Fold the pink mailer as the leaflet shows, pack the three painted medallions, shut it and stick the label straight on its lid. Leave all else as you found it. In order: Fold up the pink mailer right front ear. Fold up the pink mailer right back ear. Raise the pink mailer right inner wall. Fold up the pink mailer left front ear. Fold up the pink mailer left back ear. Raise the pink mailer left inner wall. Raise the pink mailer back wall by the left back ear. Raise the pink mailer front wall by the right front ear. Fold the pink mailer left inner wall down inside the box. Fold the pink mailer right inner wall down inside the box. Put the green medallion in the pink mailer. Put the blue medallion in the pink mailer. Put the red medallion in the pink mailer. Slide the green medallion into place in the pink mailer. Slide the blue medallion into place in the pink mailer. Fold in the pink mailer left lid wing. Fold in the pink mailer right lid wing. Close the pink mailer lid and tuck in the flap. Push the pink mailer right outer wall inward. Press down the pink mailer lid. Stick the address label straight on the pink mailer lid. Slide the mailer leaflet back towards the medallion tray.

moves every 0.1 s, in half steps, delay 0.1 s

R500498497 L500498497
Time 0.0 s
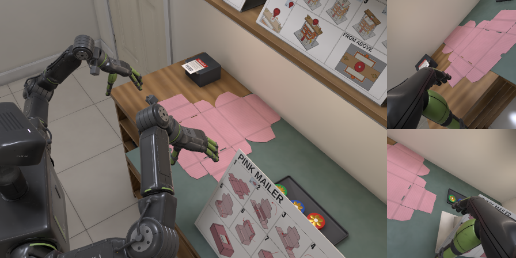C546 R499718430500600500596500529096t515488623i521606624m504606625r487607622l472604602e478691348 L436736524500600499404500471096t515512623i521394624m504394625r487393622l472396602e357737524

Lm500502500
Li498500500m500519499r500511501l500502501
Li496500500m500544485r500542494l502524507
Li495500500m501555462r502563467l506554496
Lm502541456r503550448l507561468
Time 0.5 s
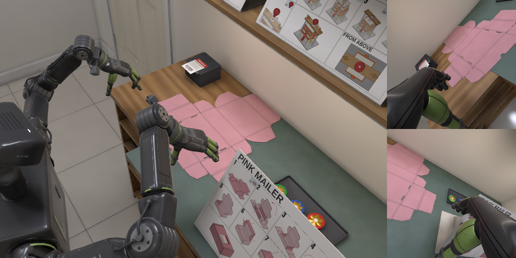C546 R499718430500600500596500529096t515488623i521606624m504606625r487607622l472604602e478691348 L436736524500600499404500471080t515512623i517394624m504439609r488438613l474424609e357737524

Li498500500m502517469r502523457l505538455
Lm501504488l501511465
Lm500501494l500500486
Lm500500496r500500498l501500497
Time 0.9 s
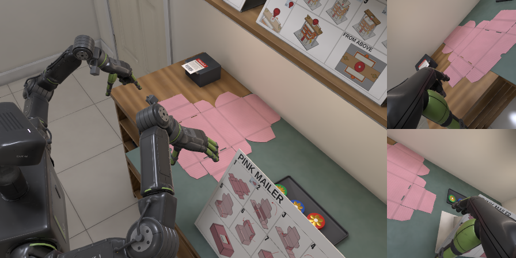C546 R499718430500600500596500529096t515488623i521606624m504606625r487607622l472604602e478691348 L436736524500600499404500471072t515512623i515395624m506457578r490461570l478462563e357737524

Rm500498500 Lr500500498l501500498
Ri498500500m500481499r500489501l500498501 Lr500500498
Ri496500500m500456485r500458494l502476507 Lm500500499r500500498
Ri495500500m502445462r502437467l506446496 Ll500500499
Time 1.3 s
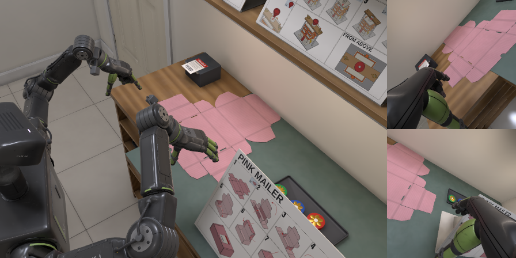C546 R499718430500600500596500529092t515488623i519605624m504583622r487590622l472597606e478691348 L436736524500600499404500471072t515512623i515394624m506456575r490461568l479462561e357737524

Rm502459456r503450448l507439468
Ri498500500m502483469l505462455 Lr500499499l500499499
Rl501489465
Rm500499494l500500486 Lr500499499
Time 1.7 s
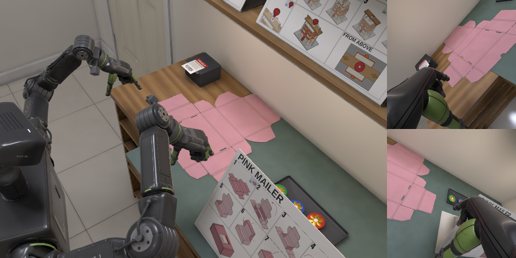C546 R499718430500600500596500529072t515488623i516605624m506544579r490540571l479538566e478691348 L436736524500600499404500471072t515512623i515394624m506456574r490460567l479461560e357737524

Rt500501500i500499500m500500496r500500495l500501494 Lt500499500i500501500
R490502494501496499500t500512501i500489501 L499502499t500488501i500511501
R479510487501488499500t500514501i500488501 L499508499t500488501i500512501
R473514482501484499500t500513499i500485495 L500512497t500487499i500515495
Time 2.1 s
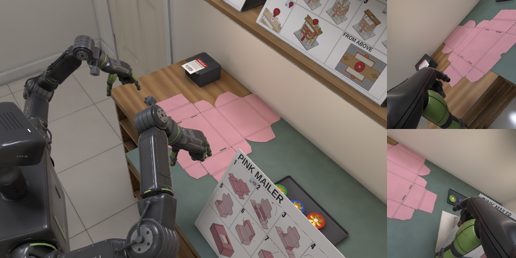C546 R497719429501600501595499531061t515495624i516598625m506544575r490540567l478539560e478691347 L436737524500600499404500471061t515505624i515402625m506456574r490460566l479461560e357737524

R471514482503482497500t500511493i500486488 L500514497t500489493i500514487
R471514482503482497500t500513485i500487484 L500514497t500487486i500514484
R471516482501484499500t501510485i501490488 L500514497t501489484i501511488
R471516482503484500500t501511489i501492494 L499514499t501489489i500503495
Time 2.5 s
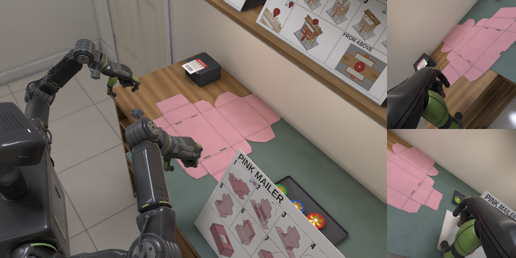C546 R491723425503600502589496545032t516514611i516577609m506544575r490540566l478539560e480694339 L436741524500600499404500471032t516487612i516423609m506456574r490460566l479461560e357742523

R471516482503482497500t500504495i500497498 L499514499t500495495i500502499
R472514480503482497500t500502498i500498500 L500514497i500503500
R471514482501482499500t500501500i500499500 L500514497t500498499i500503499l500500499
R471516482501482499500t500504499i500496499m500500498r500501498l500500498 L501514499t501494499i501506498m500500498r500500497l500500498
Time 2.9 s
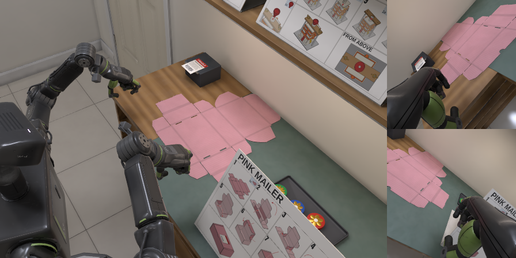C546 R484727422505600504582494556025t516519606i516573608m506544575r490540566l478539560e480697333 L436744524500600499404500471025t516481607i516427608m506456574r490460566l479461560e357746522

R472516483501484499500t500501500i500498500m500500499r500501499l500500499 L501514499t500498499i500503499m500500499r500500499l500500499
R473516482503484500500t501504499i501495499m500500498r500501498l501501498 L500514497t501495499i501506499m500500498r500500498l500500498
R471514482503482500500t501500500i500502500m500500501r500500501l501500501 L499514499t500501500i500500501m500500501r500500501l500500501
R471514482503482497500 L500514497t500501501i499497501
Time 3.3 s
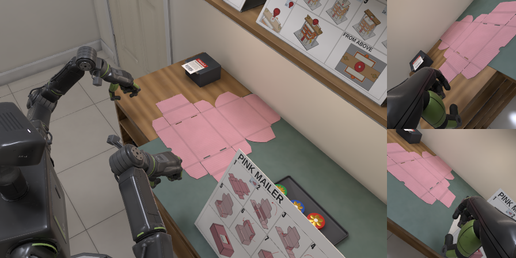C546 R478730419505600507574492566020t517522606i517569607m506544573r490541565l479539558e481701327 L436748524500600499404500471017t517476605i517432606m506456573r490460565l478461558e357749521

R472516483503484497500 L500514497i499496501m500500502
R473516482501484499500 L499514499
R472516480501482499500 L500514500l501500500
R472516480501482499500 L501514499
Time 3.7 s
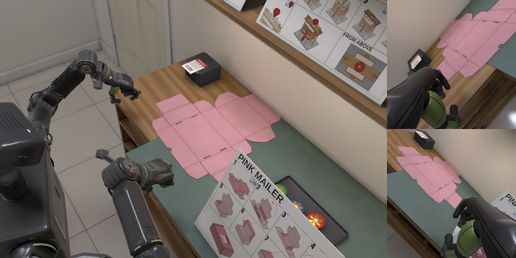C546 R473734416506599508566490574022t517521606i517573607m506544574r490540566l479539560e481703323 L436751524500600499404500471021t516478607i517428607m506456574r490460566l478461559e357752520

R472516483503482497500 L500514497
R472514483503484497500 L500512497
R472514483501484499500 L500512497
R472516483501482499500 L501514499
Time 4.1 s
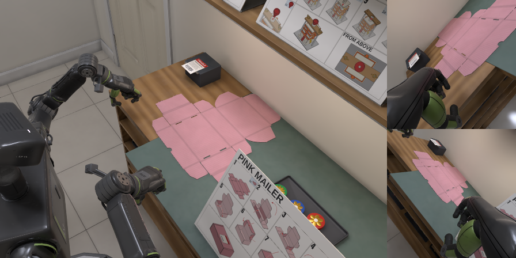C546 R466738412507599511555487583022t517521606i517573607m506544574r490540566l479539560e480708317 L436755524500600499404500471021t516478607i517428607m506456574r490460566l479461559e357756519

R473516482501482499500 L501514499
R479512484501488499500 L501510499
hold
R499500499501498501500
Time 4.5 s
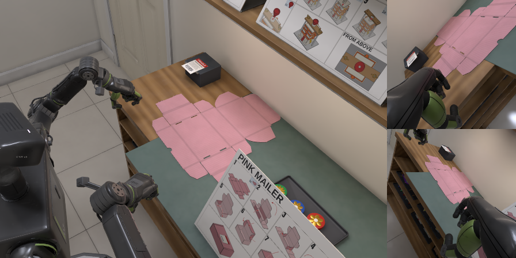C546 R462740409508599512547485587022t517521606i517573607m506544574r490540566l479539560e479710314 L436757524500600499404500471021t516478607i517428607m506456574r490460566l479461559e356758518

R500498500
hold
L500498497
hold
R501498496 L498496496
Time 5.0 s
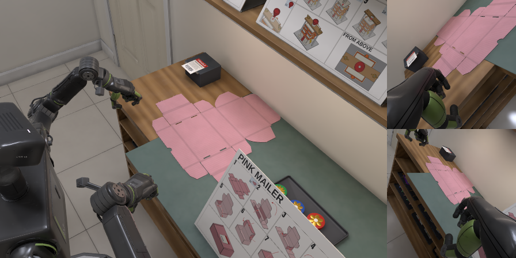C546 R461740410507599513546485587022t517521606i517573607m506544574r490540566l479539560e479711313 L436757524500600499404500471021t516478607i517428607m506456574r490460566l479461559e356758518

hold
hold
R501504499 L501504499
R500536500 L504538496
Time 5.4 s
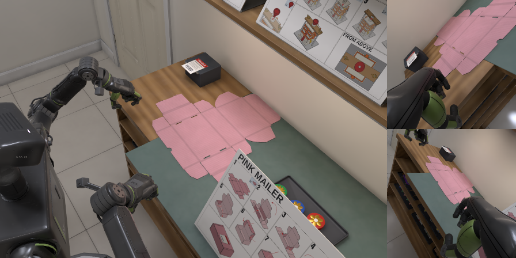C546 R462741409507599513546485587022t517521606i517573607m506544574r490540566l479539560e479711313 L436757523500600499404500471021t516478607i517428607m506456574r490460566l479461559e356758518

R499566499 L505570494
R499562499e504532501 L504566493
R501540499e501518499 L501546496
R501518499 L500532497
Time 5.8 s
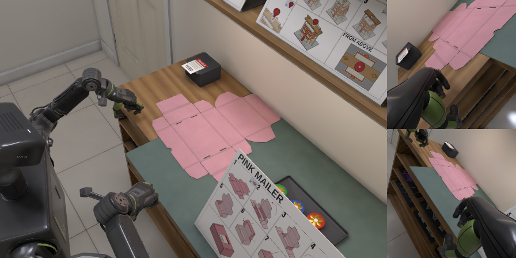C546 R461752410507599513546486587022t517521606i517573607m506544574r490540566l479539560e480716313 L436769522500600499404500471021t516478607i517428607m506456574r490460566l479461559e355766513

L500526497
L501514499
hold
hold
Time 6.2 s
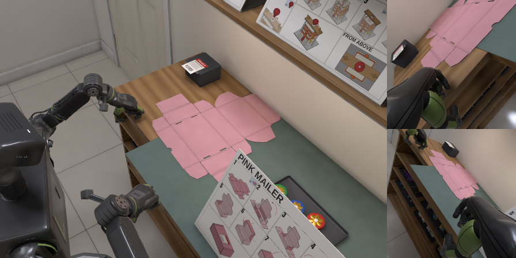C546 R462753410507599513546486587022t517521606i517573607m506544574r490540566l479539560e480717313 L436774523500600499404500471021t516478607i517428607m506456574r490460566l479461559e353770510

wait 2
R534506528497516503500
R567514557493530505500 L500498497
R581516572491536508500
R581516572491536508500
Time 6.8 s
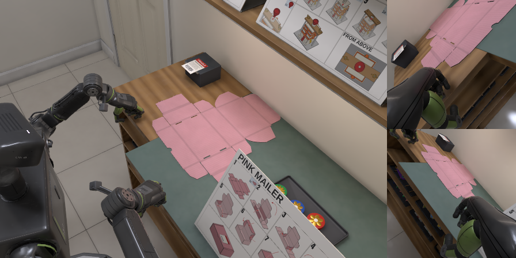C546 R471755417505599508559490580022t517521606i517573607m506544574r490540566l479539560e484717325 L436774522500600500404500471021t516478607i517428607m506456574r490460566l479461559e353770510

R581516569493536507500
R580516566495536506500
R587520553495532503500
R590526537496524502500
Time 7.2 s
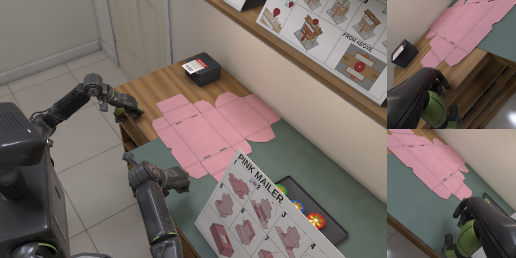C546 R488759432501600502578498563022t517521606i517573607m506544574r490540566l479539560e486718342 L436774522500600500404500471021t516478607i517428607m506456574r490460566l479461559e353770510

R587530510499514501500
R580530488
R559520472
R535508470
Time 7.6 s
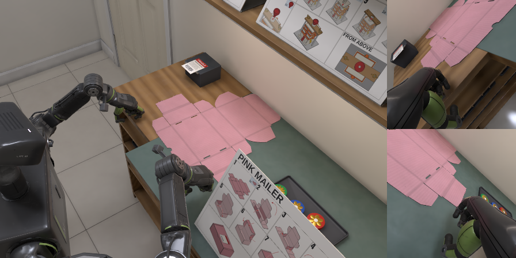C546 R506766433499600500583501556022t517521606i517573607m506544574r490540566l479539560e487722341 L436774522500600499404500471021t516478607i517428607m506456574r490460566l479461559e353770510

R521500473
R514496478
R508496485
hold
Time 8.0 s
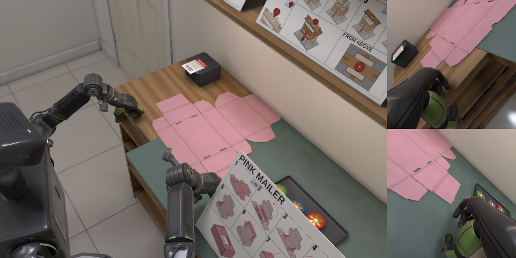C546 R510766428500600500583500556022t517521606i517573607m506544574r490540566l479539560e486722337 L436774523500600499404500471021t516478607i517428607m506456574r490460566l479461559e353770510

hold
R500498497
R501498496
R509498484
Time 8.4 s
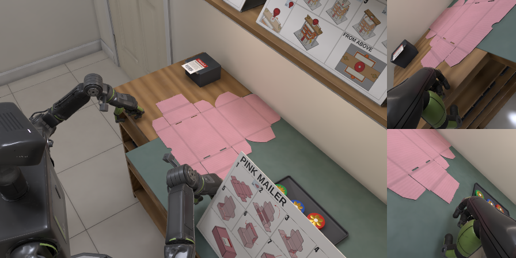C546 R511766428500600500583500556022t517521606i517573607m506544574r490540566l479539560e486722337 L436774522500600499404500471021t516478607i517428607m506456574r490460566l479461559e353770510

R519498469
R527498454
R534498447
R535498445
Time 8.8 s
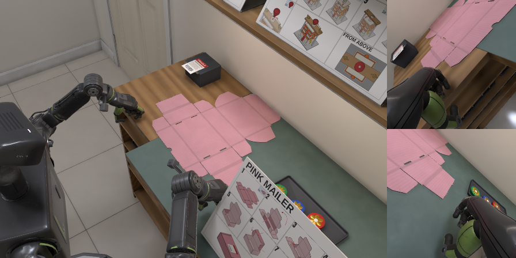C546 R516766420500600500583500556022t517521606i517573607m506544574r490540566l479539560e485723329 L436774522500600499404500471021t516478607i517428607m506456574r490460566l479461559e353770510

R535498445
R535498445
R535500445
R535498445
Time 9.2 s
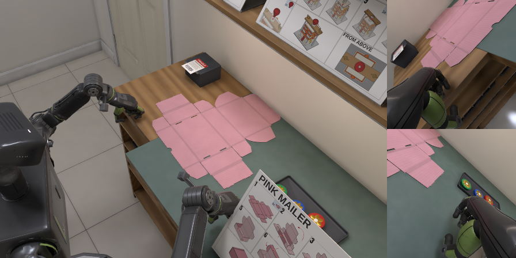C546 R524766408500600500583500556022t517521606i517573607m506544574r490540566l479539560e483724320 L436774522500600499404500471021t516478607i517428607m506456574r490460566l479461559e353770510

R535498445
R535498445
R536498447
R534500447
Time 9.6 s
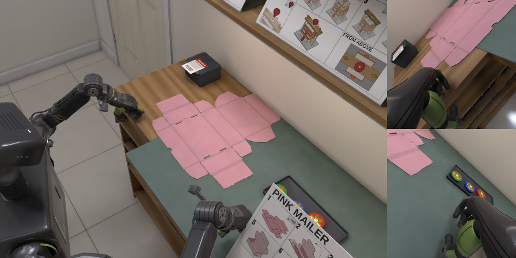C546 R531766398500600500583500556022t517521606i517573607m506544574r490540566l479539560e482724315 L436774522500600499404500471021t516478607i517428607m506456574r490460566l479461559e353770510

R534500447
R532498448
R534498450
R527498457
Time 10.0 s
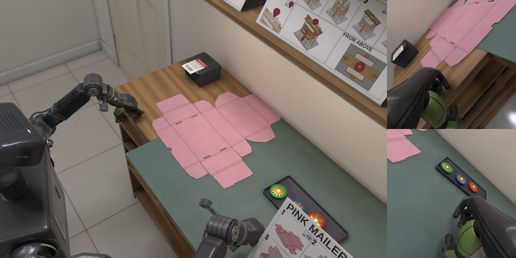C546 R539766386500600500583500556022t517521606i517573607m506544574r490540566l479539560e479725308 L436774522500600499404500471021t516478607i517428607m506456574r490460566l479461559e353770510

R518498471
R486496507
R450492538
R423482539
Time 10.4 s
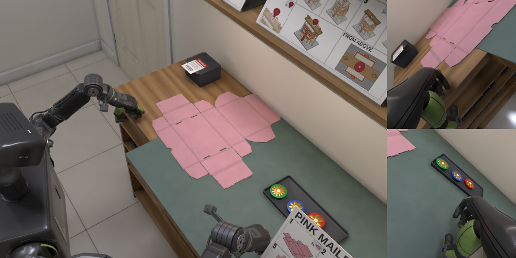C546 R536766386500600500583500556022t517521606i517573607m506544574r490540566l479539560e478725307 L436774522500600500404500471021t516478607i517428607m506456574r490460566l479461559e353770510

R413474519e491480484
R411470504
R409472503
R411474507
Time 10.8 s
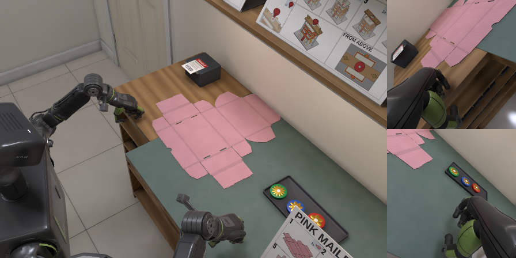C546 R517760390501600500583499556022t517521606i517573607m506544574r490540566l479539560e476721302 L436774522500600499404500471021t516478607i517428607m506456574r490460566l479461559e353770510

R411476512
R412476518
R412476521
R412478521
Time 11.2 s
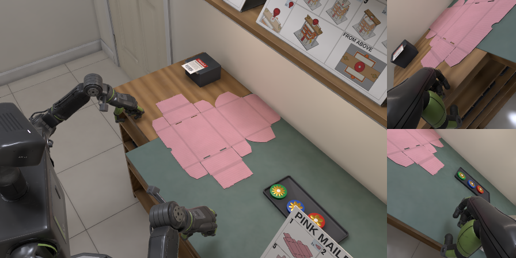C546 R498755393501600501583499555022t517521606i517573607m506544574r490540566l479539560e476718303 L436774522500600499404500471021t516478607i517428607m506456574r490460566l479461559e353770510

R419478519
R451486510
R482496503
R499500499
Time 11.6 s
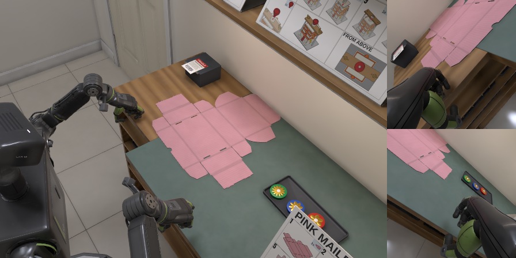C546 R486752396500600500583500556022t517521606i517573607m506544574r490540566l479539560e477715307 L436774522500600499404500471021t516478607i517428607m506456574r490460566l479461559e353770510

hold
hold
hold
R501496499e499492499 L500496500
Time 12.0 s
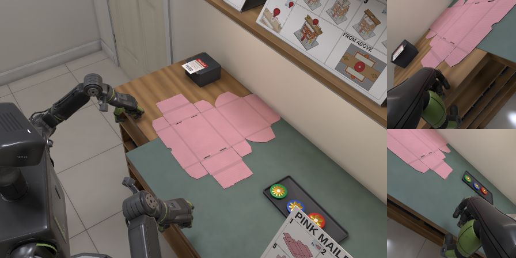C546 R487752396500600500583500556022t517521606i517573607m506544574r490540566l479539560e477715307 L436774522500600500404500471021t516478607i517428607m506456574r490460566l479461559e353770510

R501488499e500482500 L501488499e499486501
R500478497e500476500 L500476497e499476501
R500468497e500468500 L500466497e499468501
R500460497e501460501 L499458499e499460501
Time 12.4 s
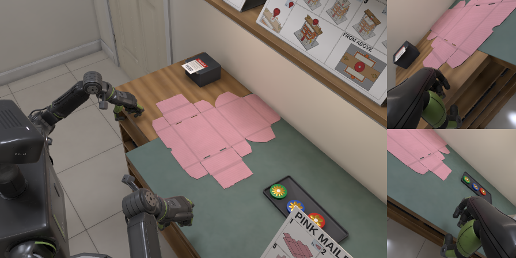C546 R487748396500600500583500556022t517521606i517573607m506544574r490540566l479539560e477710307 L436770522500600499404500471021t516478607i517428607m506456574r490460566l479461559e353765511

R501450499e500454503 L500450500e502454504
R501448499e500454503 L501450499e503454505
R499454499e500458503 L500454497e503458503
R499460499e501462501 L500458497e500460500
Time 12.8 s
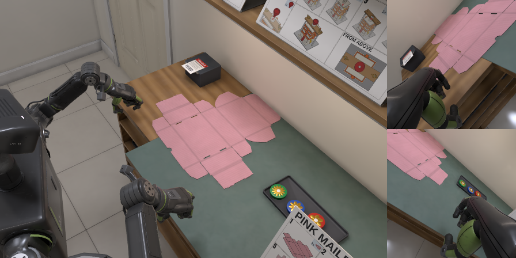C546 R487737396500600500583500556022t517521606i517573607m506544574r490540566l479539560e477701307 L436760522500600499404500471021t516478607i517428607m506456574r490460566l479461559e353755511

R500460497e501460501 L501458499e500460500
R500462497e500460500 L500460500e501460499
R500460497e501460501 L499458499e500460500
R500460497e501460501 L500458497e500460500
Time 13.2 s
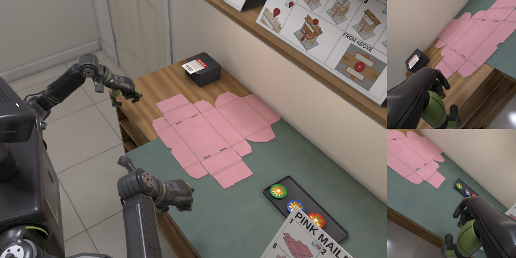C546 R487729396500600500583500556022t517521606i517573607m506544574r490540566l479539560e477692307 L436751523500600499404500471021t516478607i517428607m506456574r490460566l479461559e353747511

R500458497e501458501 L500456497e500460500
R500456497e501458501 L500456497e500458500
R499456499e501458501 L499456499e500458500
R499456499e501458501 L499456499e500458500
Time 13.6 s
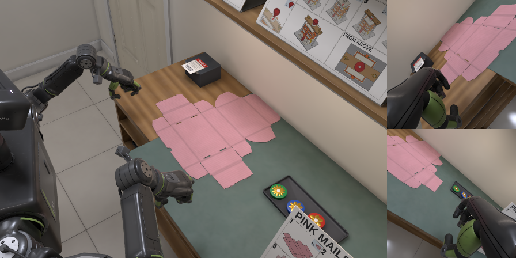C546 R487720396500600500583500556022t517521606i517573607m506544574r490540566l479539560e477683307 L436742522500600500404500471021t516478607i517428607m506456574r490460566l479461559e353737511

R500458497e501458501 L500456497e500458500
R500456497e500456500 L500456497e500458500
R500460497e500458500 L500458497e500460500
R500460497e501460501 L499460499e500462500
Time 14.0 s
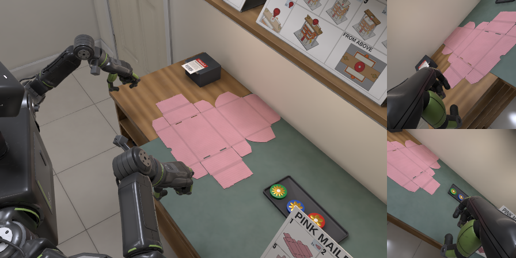C546 R487711396500600500583500556022t517521606i517573607m506544574r490540566l479539560e477674307 L436733522500600499404500471021t516478607i517428607m506456574r490460566l479461559e353728511

R500460497e501462501 L499460499e500462500
R499458499e501460501 L499458499e500460500
R497464497e501460501 L500460497e500462497
R498472496e500466500 L500470497e498468493
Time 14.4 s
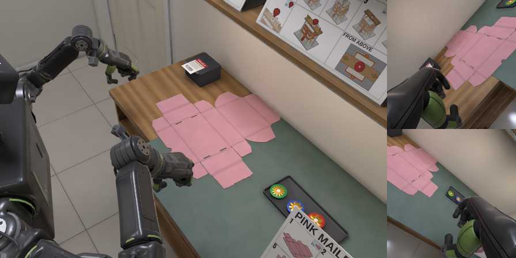C546 R487702396500600500583500556022t517521606i517573607m506544574r490540566l479539560e477665307 L436724523500600499404500471021t516478607i517428607m506456574r490460566l479461559e353720511

R500482497e500478500 L498482496e498480496
hold
L497496497
hold
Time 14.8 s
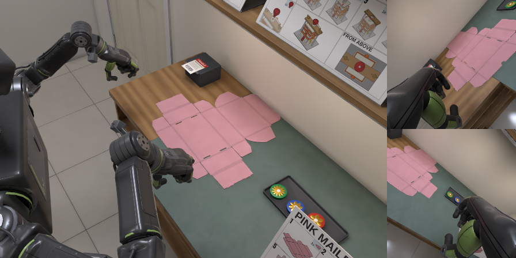C546 R487701396500600500583500556022t517521606i517573607m506544574r490540566l479539560e477662307 L436723522500600499404500471021t516478607i517428607m506456574r490460566l479461559e353718510

hold
hold
B501501501
B507506506
B517514514
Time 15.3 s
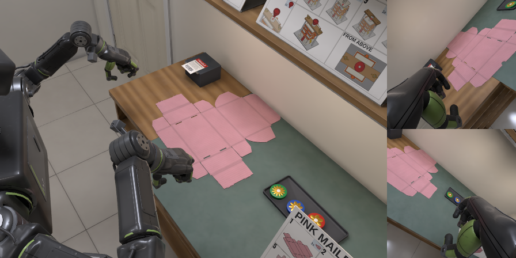C546 R487700397500600500583500556022t517521606i517573607m506544574r490540566l479539560e478662308 L436722523500600500404500471021t516478607i517428607m506456574r490460566l479461559e353718511

R502500504 B528523522
R506502511497500500500 B537530529
B543536534
B546539537
